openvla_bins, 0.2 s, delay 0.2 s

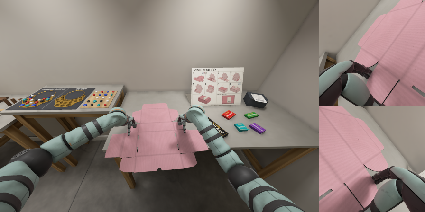R 146 129 692, 1 82 57, -20 -56 80, 81, tips 13 -10 103, 18 89 104, 4 87 106. L -178 141 676, -1 82 57, -8 57 -82, 81, tips 13 10 103, 18 -89 104, 3 -86 106. Base. Camera 545, 0 -79 -62

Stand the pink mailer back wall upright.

128 128 127 128 128 128 255 128 128 128 128 128 128 128 129 128 128 128 127 128 128 128 255 128 128 128 128 128 128 128 126 128 128 128 128
